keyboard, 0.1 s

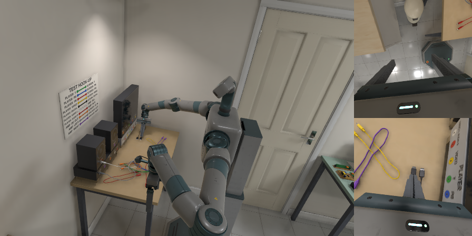R -186 1092 1677, -4 87 -48, -100 0 8, 2. L -9 803 717, 0 100 0, 16 0 99, 128. Base. Camera 1918, 6 46 89, 99 -13 0

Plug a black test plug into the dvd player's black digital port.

R> d1 r8
